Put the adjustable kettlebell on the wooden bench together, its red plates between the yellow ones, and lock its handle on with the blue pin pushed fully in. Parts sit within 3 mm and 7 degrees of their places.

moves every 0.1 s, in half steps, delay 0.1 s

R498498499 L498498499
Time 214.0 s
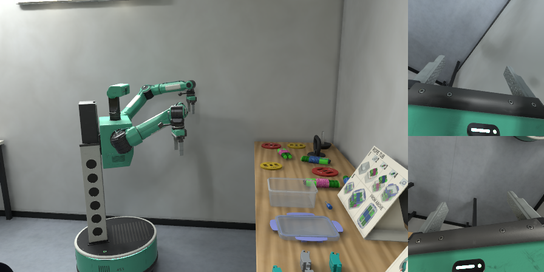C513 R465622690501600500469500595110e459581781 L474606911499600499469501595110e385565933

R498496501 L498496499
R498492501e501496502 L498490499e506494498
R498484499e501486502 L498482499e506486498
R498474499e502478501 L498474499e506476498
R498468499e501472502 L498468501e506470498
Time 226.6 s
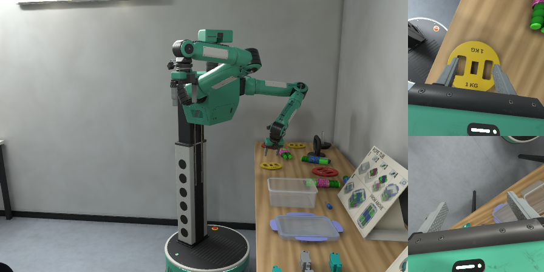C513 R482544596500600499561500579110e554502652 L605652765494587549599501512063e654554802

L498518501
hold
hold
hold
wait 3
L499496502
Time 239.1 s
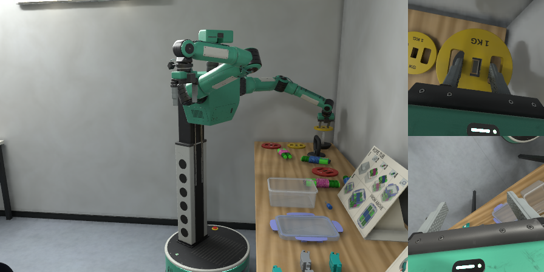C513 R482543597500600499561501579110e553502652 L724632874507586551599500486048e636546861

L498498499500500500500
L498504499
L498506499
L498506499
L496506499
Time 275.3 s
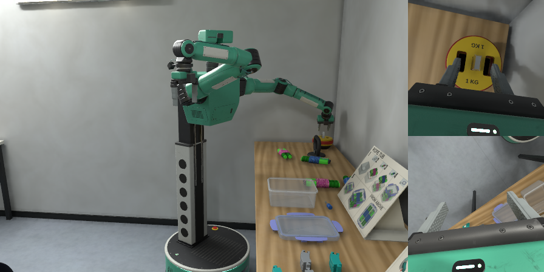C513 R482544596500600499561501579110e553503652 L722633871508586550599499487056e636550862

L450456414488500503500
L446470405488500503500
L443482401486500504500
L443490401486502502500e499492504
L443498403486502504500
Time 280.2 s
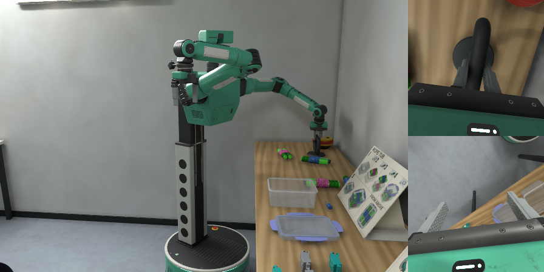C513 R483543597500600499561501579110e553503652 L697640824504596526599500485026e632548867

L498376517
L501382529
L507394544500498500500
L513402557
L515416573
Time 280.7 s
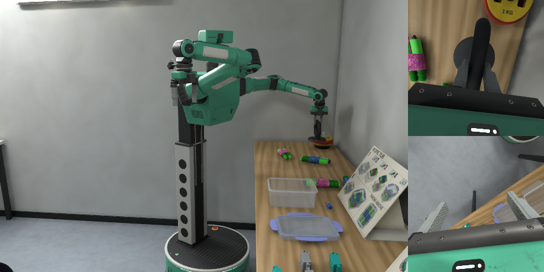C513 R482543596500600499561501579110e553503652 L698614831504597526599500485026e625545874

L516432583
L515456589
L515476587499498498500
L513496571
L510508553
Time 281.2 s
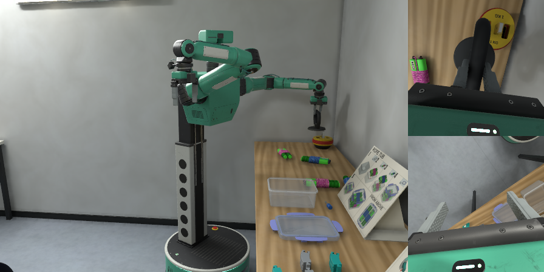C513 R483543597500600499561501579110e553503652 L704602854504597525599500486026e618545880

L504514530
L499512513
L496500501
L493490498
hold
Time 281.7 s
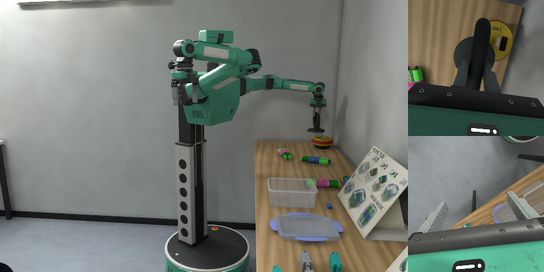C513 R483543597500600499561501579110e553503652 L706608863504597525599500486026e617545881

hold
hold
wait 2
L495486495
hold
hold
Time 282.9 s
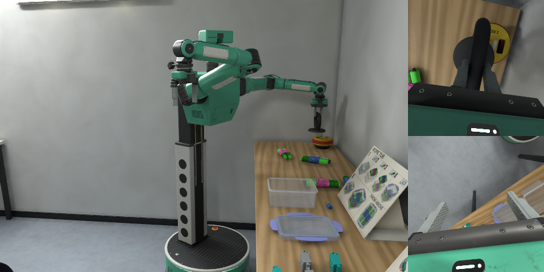C513 R483543597500600499561501579110e553503652 L710608865503597526599500487026e619545880

L545486529502500499500
Re502502501 L541486529e545492457
L533488522502500499500
L525488518502500499500
L513494511
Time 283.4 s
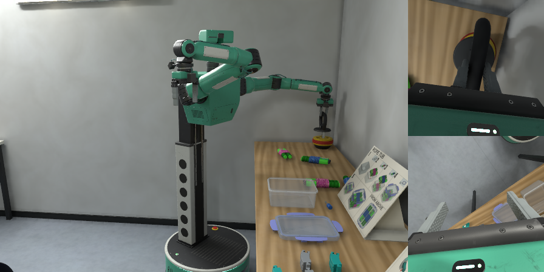C513 R483543597500600499561501579110e553503652 L722609873503596527599501487026e628544871

L505498505
L498500501
L495502497
L495510497
L493520498
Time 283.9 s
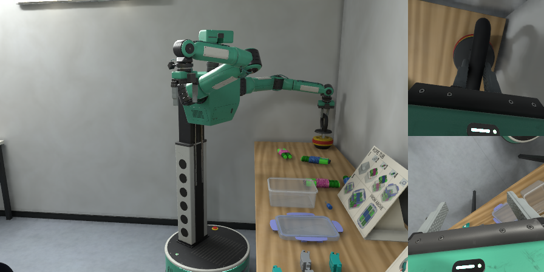C513 R483543597500600499561501579110e553503652 L724613874503596527599501487026e631545868

L493528498
L495530497
L495520497
L493508498
L493496496
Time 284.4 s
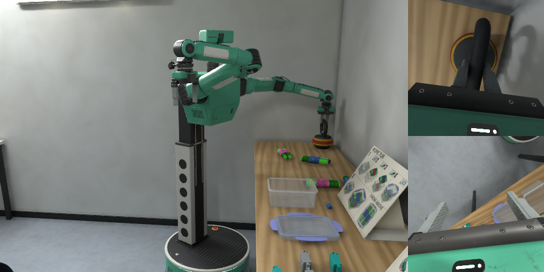C513 R483543597500600499561501579110e553503652 L724623875502596527599501487026e632547866

L493506498500500500530
L496506499
hold
hold
hold
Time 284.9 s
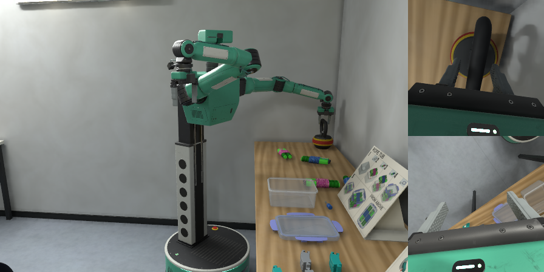C513 R482544596500600499561500579110e553503652 L724624874502596527599501487056e633548865

hold
hold
hold
hold
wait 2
L498496501
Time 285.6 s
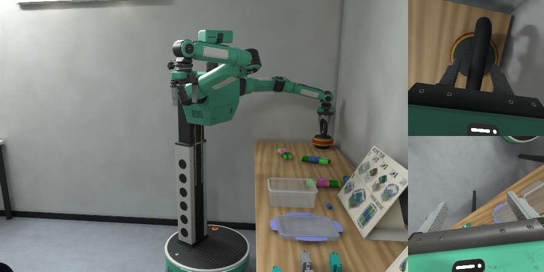C513 R482544596500600499561501579110e554503652 L724624874502596527599501487056e633548866

hold
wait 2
L496470501
L495442497
L483430475500496500500
L471432452498492501486
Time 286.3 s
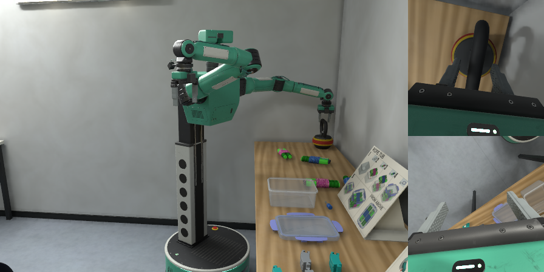C513 R483544596500600499561501579110e554503652 L724619874502596527599501487056e632546867

L461446430498488501500
L453462417498486501500
L452474411498486501500
L451482409496486501500
L449488408496486501500
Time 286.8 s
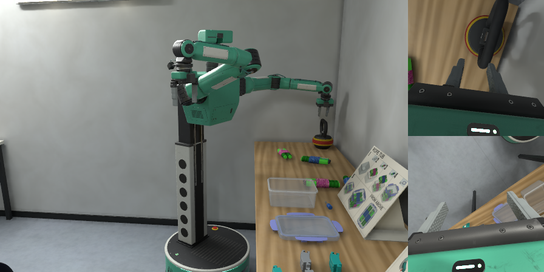C513 R482544596500600499561501579110e554503652 L714606856500597526600501497042e627545872

Re503502503 L449490408498486501500e505492495
L448494406498488501500
L450496406496488499500
L448500406496486501500
L448502406496486501500
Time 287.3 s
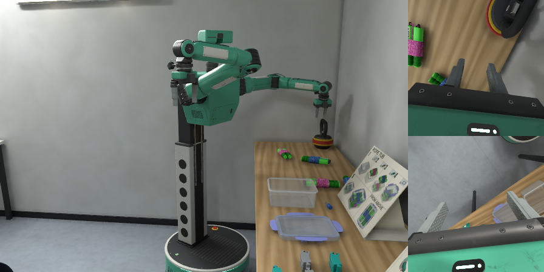C513 R482544596500600499561501579110e554503653 L702604831498597523600500509042e627544872

L451508409496486501500
L455512415496486501500
L461516430496484499500
L469518444498484499500
L478518464498488501500
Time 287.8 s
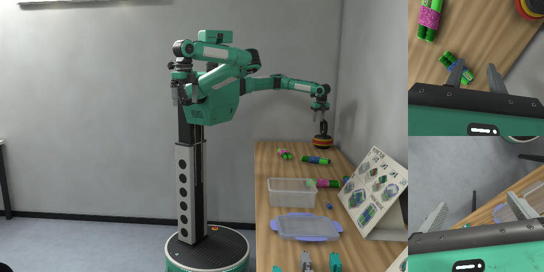C513 R482544596500600499561501579110e554503653 L690607808495598520597500523042e632544867

L487516481498492501500e508498490
L494510493498494499500e503496495
L496502499e502498493
Le502500493
hold
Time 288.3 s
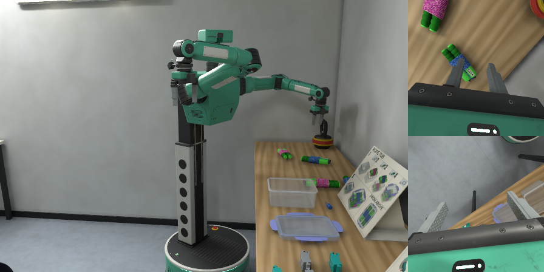C513 R482544596500600499561501579110e554503653 L687611803494598518595500531042e633544865

hold
hold
B503495494
B508485484
B513475473
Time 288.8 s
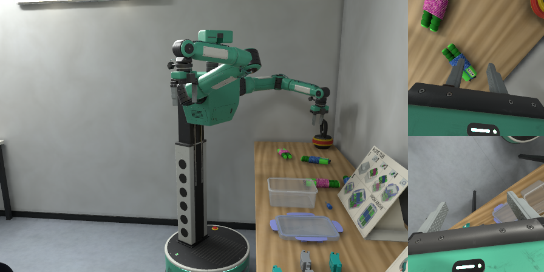C513 R481543597500600499562501579110e553503651 L688611802494598518595500530042e634544863

B518466463
B522457454
B525450447
L496496501500500500500 B527445442
B528443439
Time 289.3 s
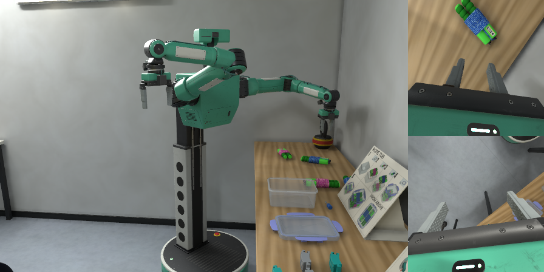C513 R452544578500600500573500569110e530503623 L686611751497598519599500515042e642544820

B528442437
B528442438
B527445442
B524451447
B521458454
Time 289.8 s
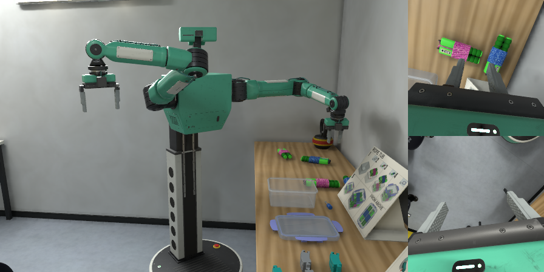C513 R401544562500600500586500551110e489503587 L669611676501598519600500492042e642544754

B517466463
B513475473
B508486485
hold
hold
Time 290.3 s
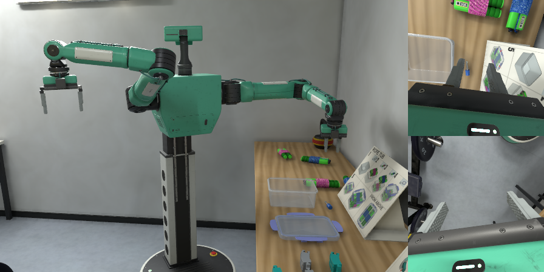C513 R372544558500600500592500539110e463503573 L652610638504598519598500480042e636544719

hold
hold
hold
hold
hold
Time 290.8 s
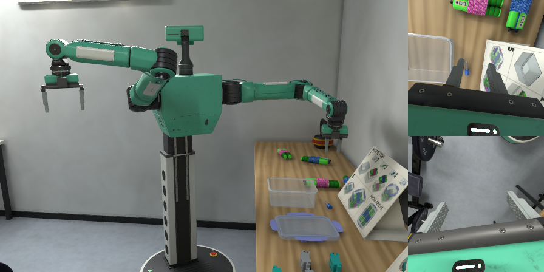C513 R374543558500600499592501539110e463503573 L653611639504598519598500480042e636544719

L499498504
hold
hold
L493498487508494498500
L487502473515490496500
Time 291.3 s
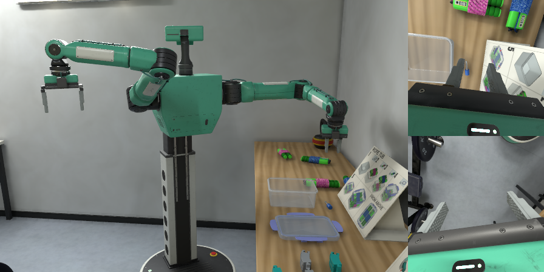C513 R374543558500600499592501539110e463503573 L653611639504598519598500480042e636544719

L480524449518488497500
L476548434518486497500
L476564432518486497500
L478572440516488498500
L480580447514490498500e484528393
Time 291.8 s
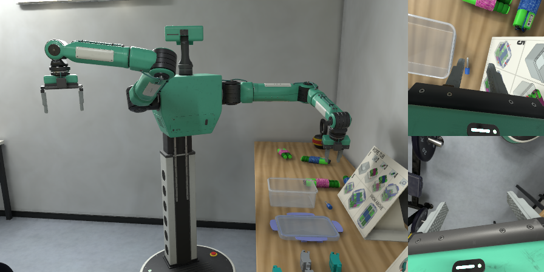C513 R374544558500600499592500539110e463503573 L649620625503594535600500492042e637546695

L481584453512492499500
L484586463510492499500
L487588473510492499500
L492578484508494498500
L494564491506496498500
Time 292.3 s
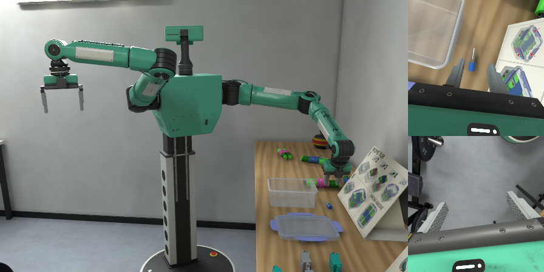C513 R374544558500600499592500539110e463503573 L645644613499588547600501501042e632557671

L496548499
L496532501502498499500
L498514501
hold
hold
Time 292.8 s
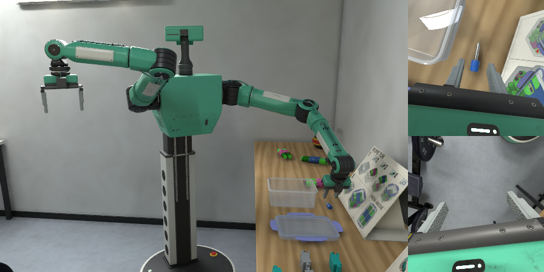C513 R374544558500600499592500539110e463503573 L644656612498586550600500503042e628564664

hold
L501516502500502500500
L501536504e486518479
L499546502
L500544500
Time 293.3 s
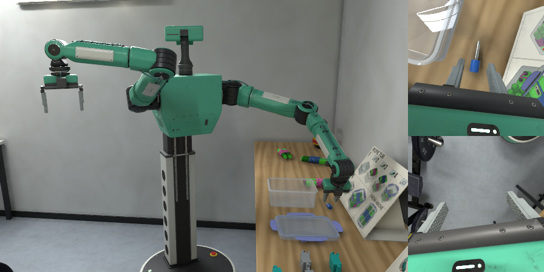C513 R374544558500600499592500539110e463503573 L645662612499587550600500502042e627566663

L499534502
L499522502
hold
hold
L498498501498500501466
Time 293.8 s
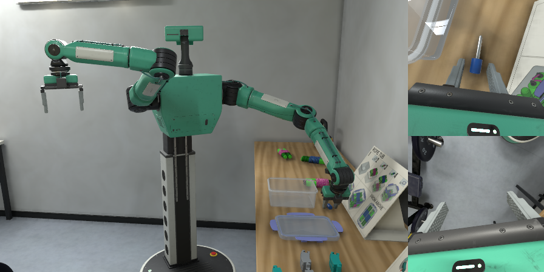C513 R374544558500600499592500539110e463503573 L645669612499586550600500503042e624571660

hold
hold
hold
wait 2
L499478502
L500456506
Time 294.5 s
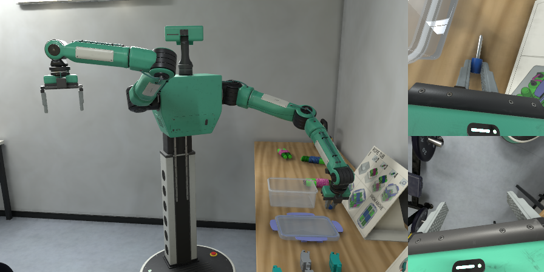C513 R374544558500600499592500539110e463503573 L645669612498587550600500503019e624571660

L502434516
L504418530e528452536
L510414547
L514418560502502499500
L517430574502508499500
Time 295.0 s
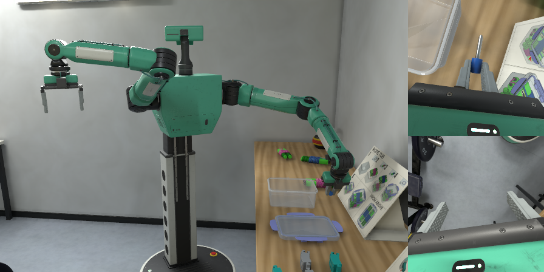C513 R374544558500600499592500539110e463503573 L646652617499587549600500502019e631560671

L518442578502514501500
L519452580504522501500
L521460579506530498500
L524466583506536498500
L525472587506536498500
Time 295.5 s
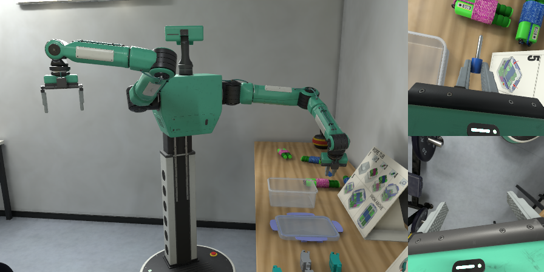C513 R374543558500600499592500539110e463503573 L652637638508586550599500485019e637551694

L523476589506534498500e501480581
L524478593504536499500
L527480594504536499500
L527484596503534497500
L527488596503534497500
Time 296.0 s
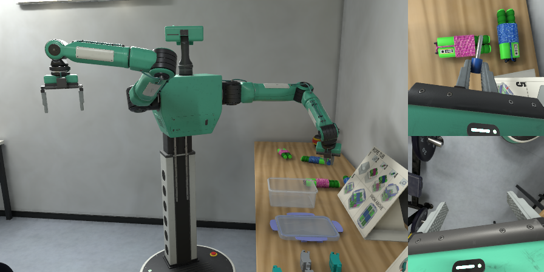C513 R374544558500600499592500539110e463503573 L659631662526584548588500453019e636547720

L528490598505536497500
L530492598505536497500
L530494598503534497500
L528498598503534495500
L529498596503536495500e438496595
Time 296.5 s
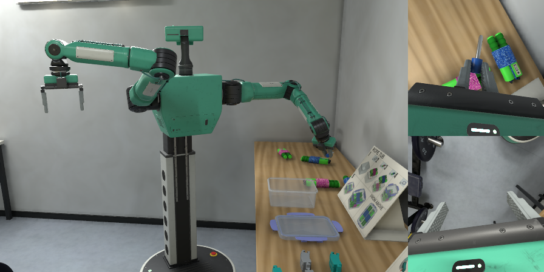C513 R374543558500600499592500539110e463503573 L668630688542582539568501426019e626546749

L529500594503536495500
L528502592501536496500
L527502588501536496500
L528504584503536495500e436484564
L527504580503534495500
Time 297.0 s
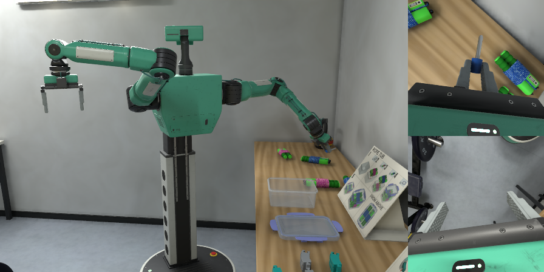C513 R374543558500600499592501539110e463503572 L676630714556579524539500408019e609543773

L526504576500534494500
L525504572500536494500
L524506566501536496500e463478526
L524506558499534496500e470484520
L522506552498534494500e480482511
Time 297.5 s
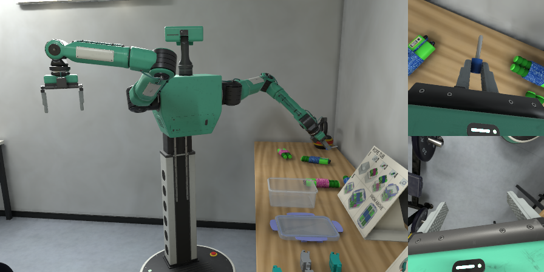C513 R374543558500600499592500539110e463503572 L684632733564576505506501400019e596537784

L518506545498534494500e492478502
L515504535499532496500e499480498
L512502524499526496500e507488494
L510500516499520496500
L505500511499516498500
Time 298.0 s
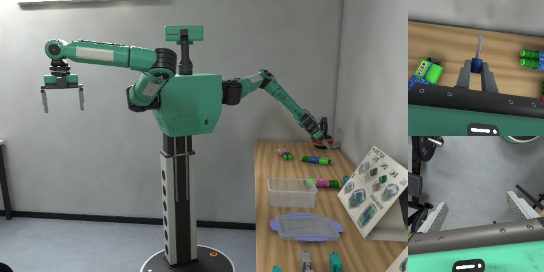C513 R374543558500600499592501539110e463503572 L690634744566574484477500403019e593532785

L502498508499512498500
hold
L499496502
hold
hold
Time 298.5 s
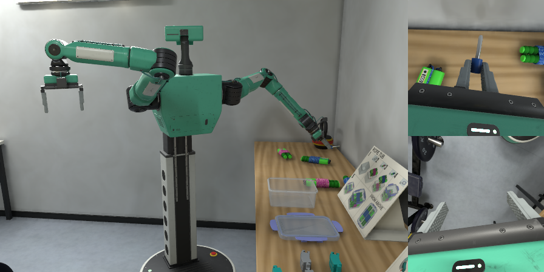C513 R374543558500600499592501539110e463503572 L691635746565573478468500405019e594531784

hold
B496505503
B488514510
B479523517
B472531522
B466538527
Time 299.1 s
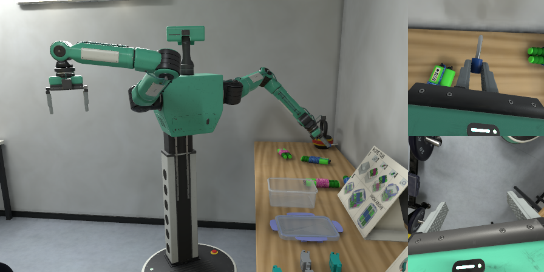C513 R380545560500600500591500542110e470503579 L692634757566573481471501404019e595531794

B461544532
B458546534
B457547534
B458546534
B461543532
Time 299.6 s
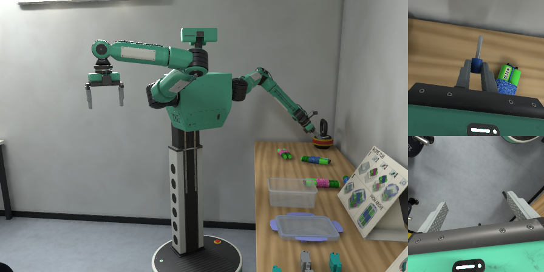C513 R409543581500600499585501552110e496503608 L697635813567573488482500402019e595531837

B466537528
B473531522
B480523516
B488513510
hold
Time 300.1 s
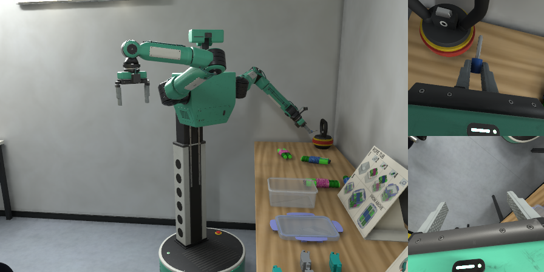C513 R430543599500600499580501560110e513503633 L694635857568573494492499400019e591531871

hold
hold
hold
hold
hold
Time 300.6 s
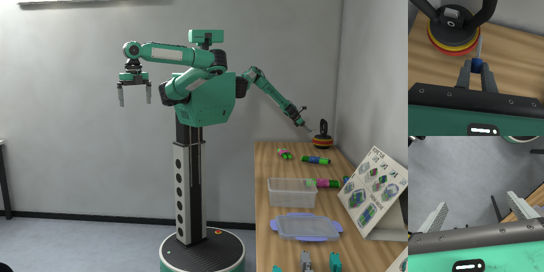C513 R431544599500600500579500561110e515503635 L693634858568573495493500400019e590531873

hold
hold
hold
hold
L497502513502502506500
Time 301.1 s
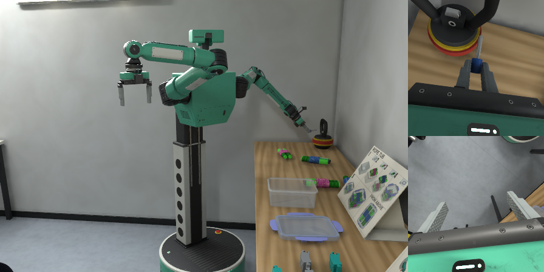C513 R431544599500600499579500561110e515503635 L694635859568573495493500400019e590531873

L498508525501502512500
L503514534502502514500
L505518544502502514500
L511520549502502514500
L515520550502502514500
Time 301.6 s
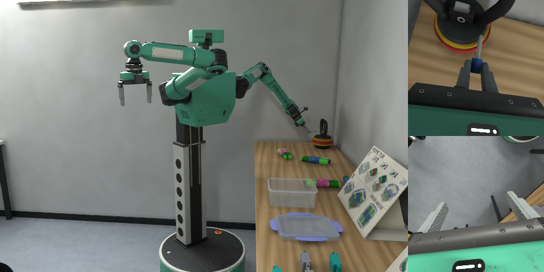C513 R432544600500600499579501561110e515503635 L695638866561579494491500400019e603522865

L523520541503502512500
L529518530503502512500
L527514516503502510500
L519510508502502506500
L509502502
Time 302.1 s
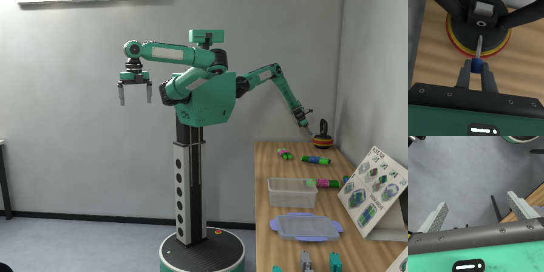C513 R432543600500600499579501561110e515503635 L702643876551586495488501401019e622524852

hold
hold
hold
hold
L502496499
